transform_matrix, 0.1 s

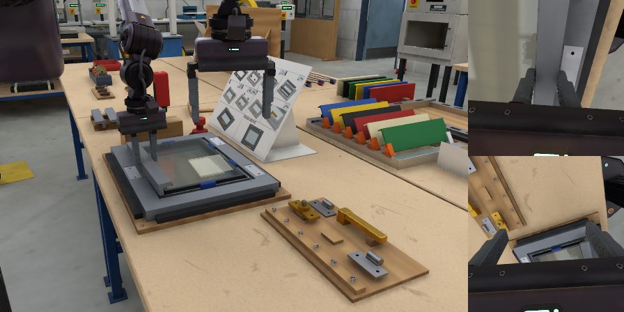R 376 -245 267, 0 0 -100, -96 26 0, 110. L 302 103 71, 1 -4 -100, -100 0 -1, 30. Base. Camera 96 -838 452, 40 84 -37, 90 -43 0
right matrix: -0.263 -0.965 0.001 0.376 -0.965 0.263 0.002 -0.245 -0.002 0.000 -1.000 0.267; gripper: 0.110
left matrix: 0.002 -1.000 0.013 0.302 -0.999 -0.003 -0.045 0.103 0.045 -0.013 -0.999 0.071; gripper: 0.030
base: 0.000 0.000 0.000

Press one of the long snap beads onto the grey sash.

right matrix: -0.263 -0.965 0.000 0.376 -0.965 0.263 0.002 -0.245 -0.002 0.000 -1.000 0.267
left matrix: 0.002 -1.000 0.020 0.303 -1.000 -0.003 -0.028 0.103 0.028 -0.020 -0.999 0.068; gripper: 0.019
